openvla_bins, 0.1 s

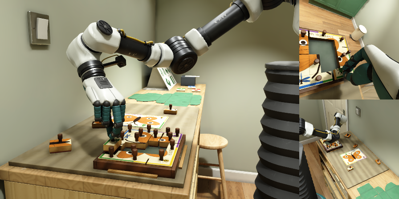R -89 80 626, 1 99 17, 63 12 -76, 2, tips 15 36 125, 24 52 126, 7 56 126, -10 43 56, -22 41 51. Base. Camera 277, 1 -98 -19

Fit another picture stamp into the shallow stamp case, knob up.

128 129 129 130 130 128 0 128 128 128 128 128 128 128 128 128 128 128 128 128 128 128 128 128 128
